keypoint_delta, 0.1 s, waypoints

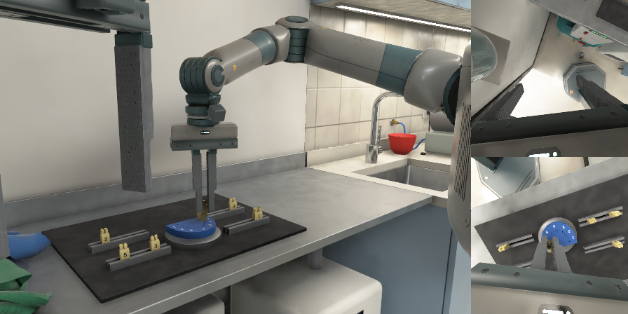R -62 253 775, 0 100 0, -97 0 -23, 12. L -110 83 264, 0 100 0, 36 0 93, 128. Base. Camera 336, 0 19 98, 100 0 0

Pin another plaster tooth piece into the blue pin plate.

R501507501490501498508501503 L500500500500500500500500500 B500500500
